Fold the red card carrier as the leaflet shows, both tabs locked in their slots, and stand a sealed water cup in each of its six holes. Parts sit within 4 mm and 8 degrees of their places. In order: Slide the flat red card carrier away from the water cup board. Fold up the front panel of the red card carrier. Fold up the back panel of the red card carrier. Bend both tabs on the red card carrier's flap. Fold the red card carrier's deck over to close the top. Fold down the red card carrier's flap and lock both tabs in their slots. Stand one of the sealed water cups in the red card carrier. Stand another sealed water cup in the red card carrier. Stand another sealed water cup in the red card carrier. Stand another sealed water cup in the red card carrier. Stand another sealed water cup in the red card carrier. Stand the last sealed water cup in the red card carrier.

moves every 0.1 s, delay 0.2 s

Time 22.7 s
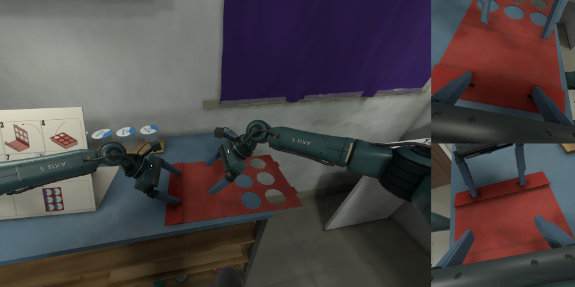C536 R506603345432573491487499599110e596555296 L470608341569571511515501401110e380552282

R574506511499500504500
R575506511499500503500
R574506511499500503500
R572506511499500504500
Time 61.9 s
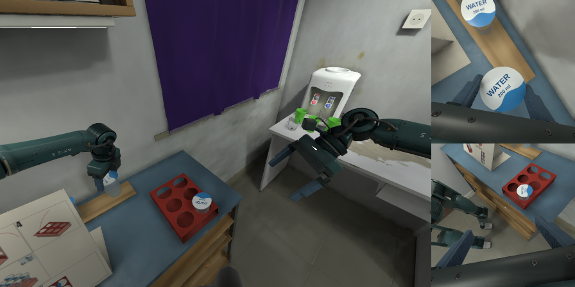C536 R543586326431572490485500599110e623539270 L408621354471596502505499600073e385550289

L564502478e517500517
L563502477
L563502477
L564501478
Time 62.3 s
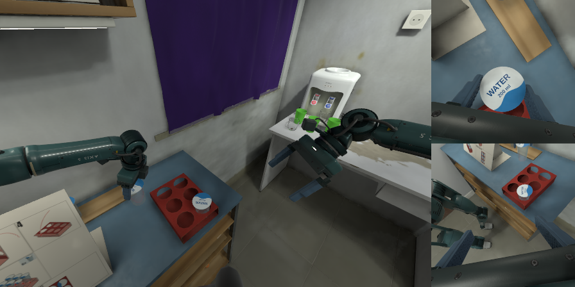C536 R543585326431572490485500599110e623539270 L435621345471596502505499600073e392551296

L563502478
L560501479
L554501481
L544501484500500500500
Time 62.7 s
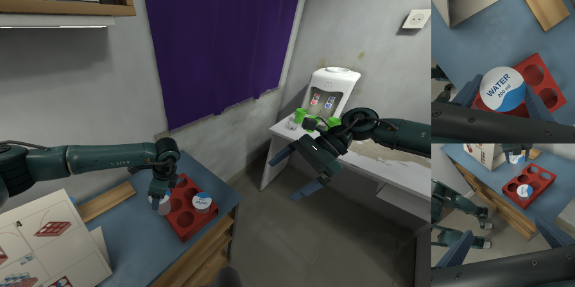C536 R543585326431572490485500599110e623539270 L458622337471596502505500600073e406555305

L532501488
L518500494
hold
hold
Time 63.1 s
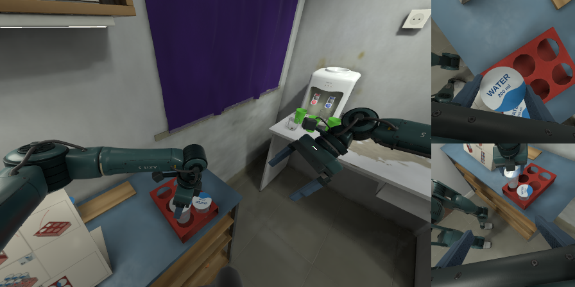C536 R543585326431572490485500599110e623539270 L472623331471596502505500600073e416558309

hold
hold
L499510500
L499522499e502507499
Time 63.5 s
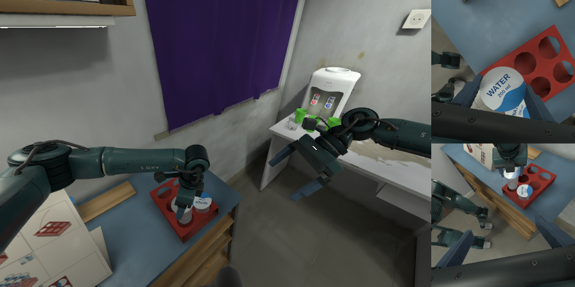C536 R543585326431572490485500599110e623539270 L472623331471596502505500600073e416558309

L499528499
L500526500
L500521500
L500515500
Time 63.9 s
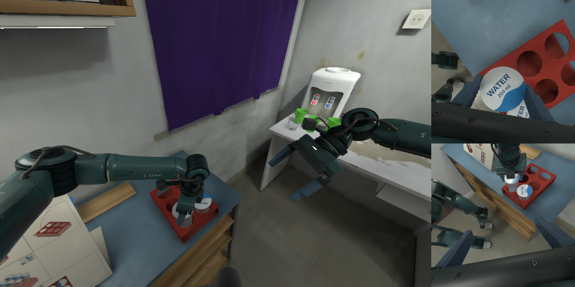C536 R543586326431572490485500599110e623539270 L472634331471596502505500600073e418562309

L500509500
L500506500500500500518
hold
hold
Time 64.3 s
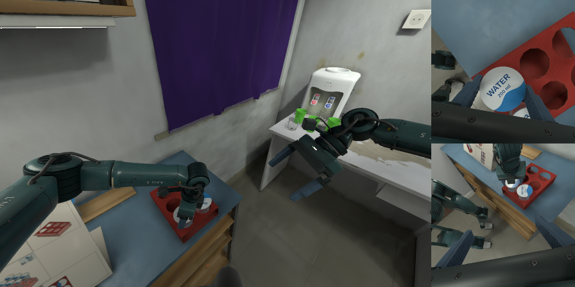C536 R543586326431572490485500599110e623539270 L472638331471596502505500600081e419564308

hold
hold
hold
L501481500
L498464502
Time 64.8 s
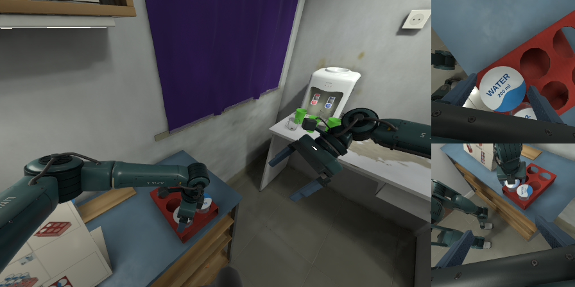C536 R543586326431572490485500599110e623539270 L472638331471596502505500600091e419564308

L477466507
L453481512
L440492515499499500500
L437497516500497499500e457487477
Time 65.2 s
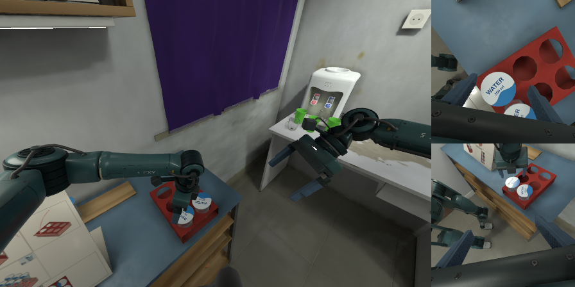C536 R543586326431572490485500599110e623539270 L462626334471596502505499600091e409558306

L437499516500496499500
L437498516500496499500
L437499516500496499500
L436498517500496498500
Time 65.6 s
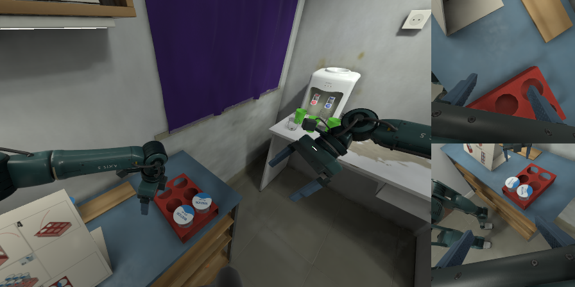C536 R543586326431572490485500599110e623539270 L436625341472596500501500600091e393554296

L437499516500496498500
L437499516500496499500
L437498516500496499500
L437498514501497499500
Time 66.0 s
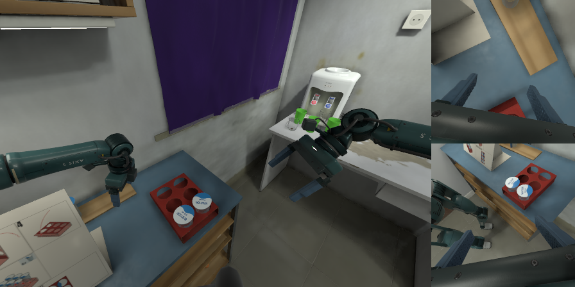C536 R543586326431572490485500599110e623539270 L409625348475597498495500600091e384552287

L436499506501498500500e489494487
L436500497
L441500485
L447502476
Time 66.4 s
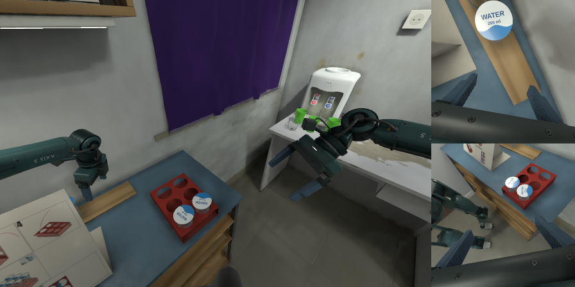C536 R543586326431572490485500599110e623539270 L382624351476597498492500600091e379550281

L458503473
L470502475
L484501485
hold
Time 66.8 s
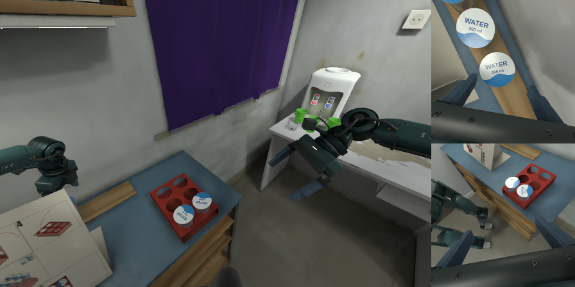C536 R543585326431572490485500599110e623539270 L364625341476597498492500600091e372549270

hold
hold
L499512500
L497523499
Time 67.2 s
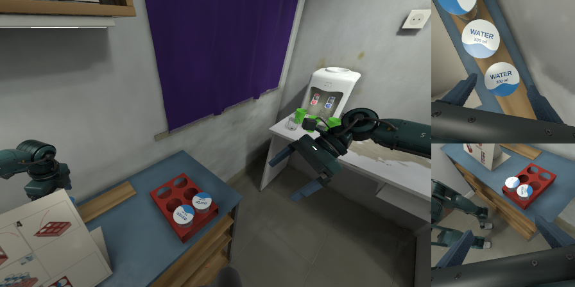C536 R543586326431572490485500599110e623539270 L362625340476597498492500600091e372549269

L496526499
L497520500
L499513500
L499507500
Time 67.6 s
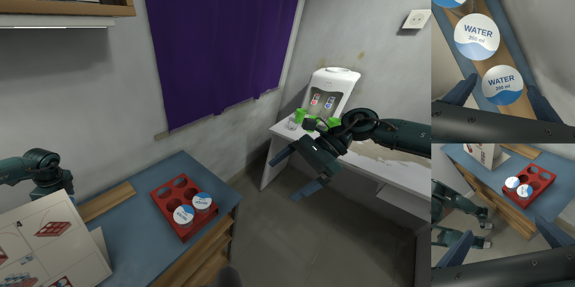C536 R543586326431572490485500599110e623539270 L361635340476597498492500600091e373552271

hold
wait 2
L501500500500500500478
hold
L500500500
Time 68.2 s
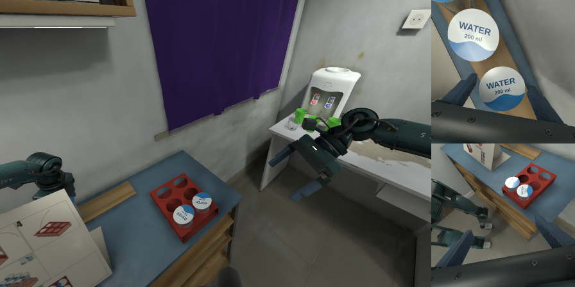C536 R543586326431572490485500599110e623539270 L361636340476597498492500600091e373552271

hold
hold
hold
hold
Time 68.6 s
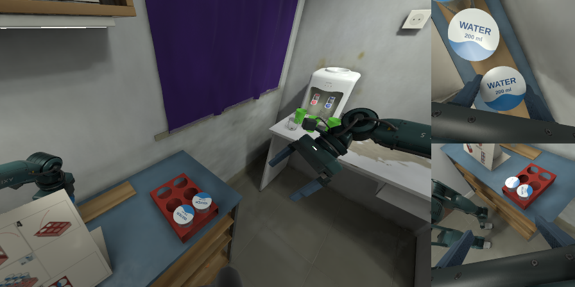C536 R543586326431572490485500599110e623539270 L361636340476597498492500600072e373552271

hold
L500483500
L503466503
L517460514
L534467525
L550480528e514496528
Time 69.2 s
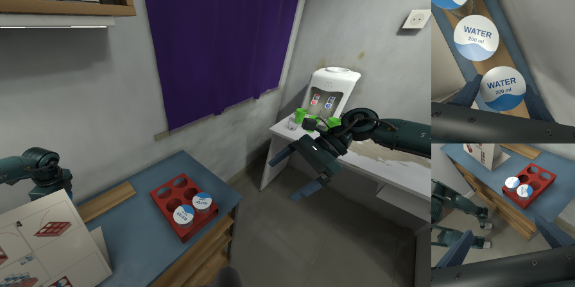C536 R543585326431572490485500599110e623539270 L362628340476597498491500600072e373550270

L560492522e516498528
L566499514500501500500e516501525
L568501510500502499500e518503526
L568501508500502499500
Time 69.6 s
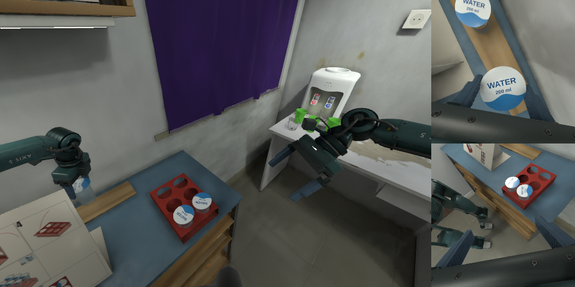C536 R543586326431572490485500599110e623539270 L384621350475597498492500600072e379549281

L568501507500503500500
L567501507500503500500
L568501507500503500500
L568501507500503500500
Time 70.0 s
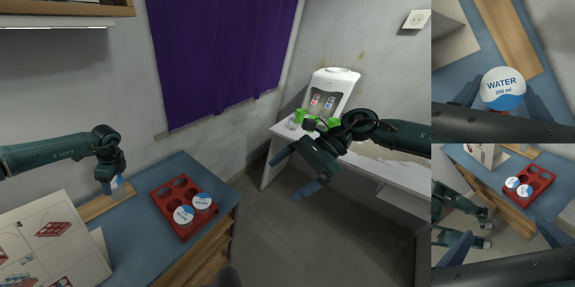C536 R543586326431572490485500599110e623539270 L416621354476597499496500600072e389551293

L568502507500503500500
L567501508500503499500e543504527
L566501508500504499500e546502525
L563500507
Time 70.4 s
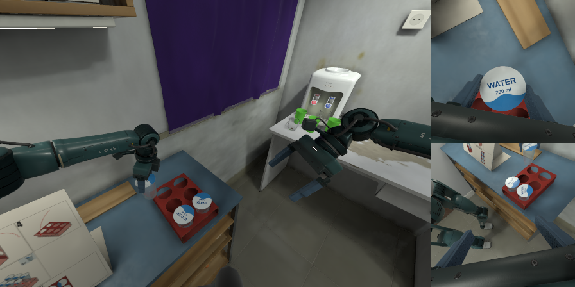C536 R543586326431572490485500599110e623539270 L445622356476597500500500600072e405554305

L558501506500503500500
L547500505501503500500
L534500504
L518499502
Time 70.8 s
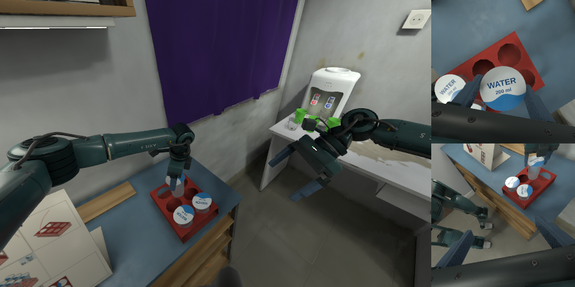C536 R543586326431572490485500599110e623539270 L467623359476597500504501600072e424555312

L507499501500501500500
hold
hold
L500511499
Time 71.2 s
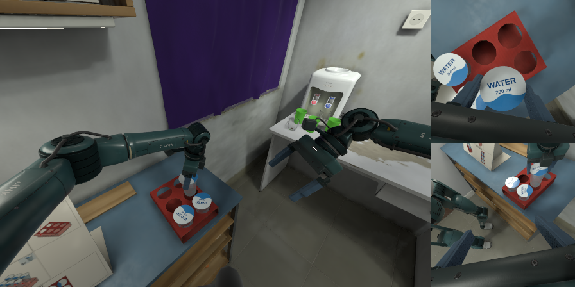C536 R543586326431572490485500599110e623539270 L474623359476597501506500600072e429556313

L500523499
L500529498
L500527500
L500522500
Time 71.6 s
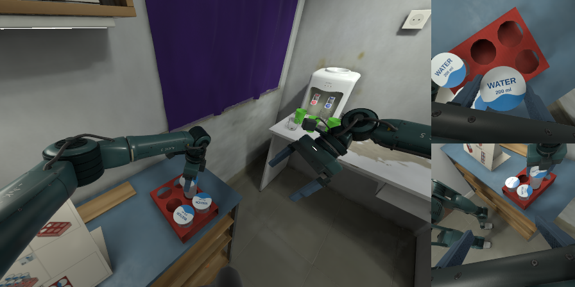C536 R543586326431572490485500599110e623539270 L474629359476597501506500600072e430559312

L500515500
L500509500
L500505500500500500518
L500502500
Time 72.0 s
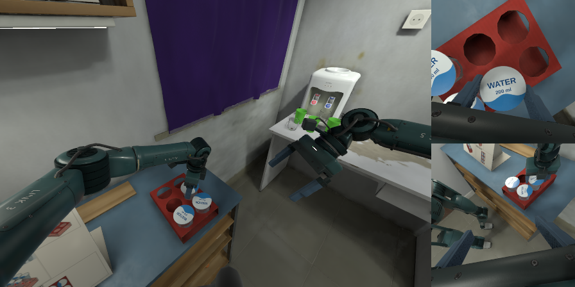C536 R543586326431572490485500599110e623539270 L474638359476597501506500600072e432563312

hold
hold
hold
hold
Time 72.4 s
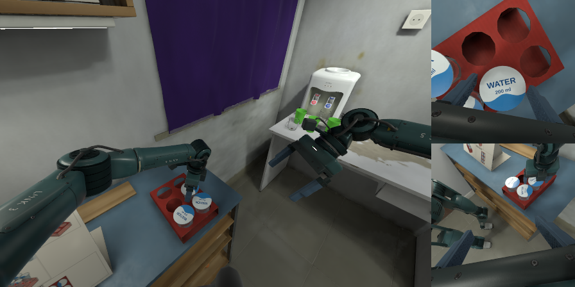C536 R543586326431572490485500599110e623539270 L474639359476597501506500600090e432564312

L499480499
L495462499
L473465499
L448483497
L432494497499498499500
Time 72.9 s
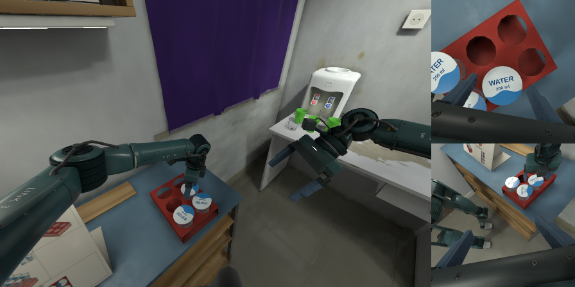C536 R543586326431572490485500599110e623539270 L472629359476597502506500600090e425558312

L431497497499497499500
L432498496500496499500
L432499496500496499500
L431499497500495499500e462493474
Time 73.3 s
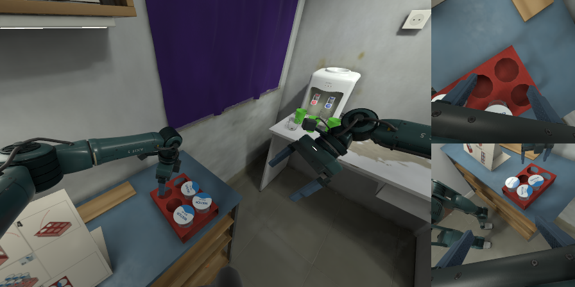C536 R543586326431572490485500599110e623539270 L441626358477597501502500600090e403555303

L431499497500494499500e467492475
L432498496500494499500e471494475
L432499493500494499500e474496475
L433499489500495498500e475495473
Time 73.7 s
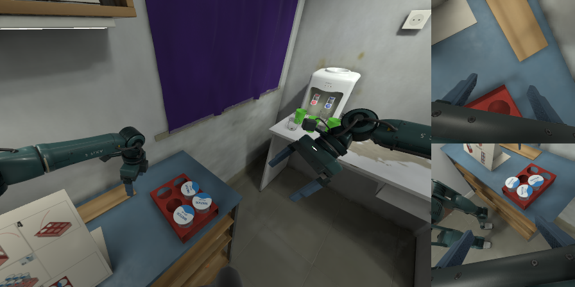C536 R543586326431572490485500599110e623539270 L415625357479598499495500600090e389553293

L433500485500495499500
L435500479500496499500
L438500474500497499500
L439500467
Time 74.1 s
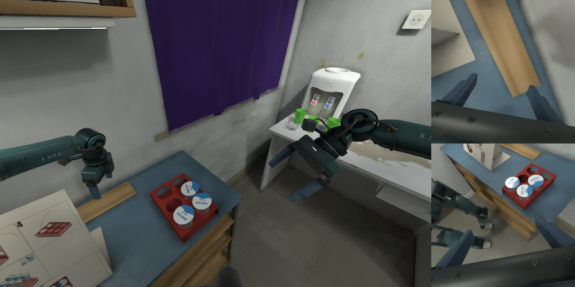C536 R543586326431572490485500599110e623539270 L387625352481598498488500599090e379551281

L443501463
L448502460
L452502459
L460501464
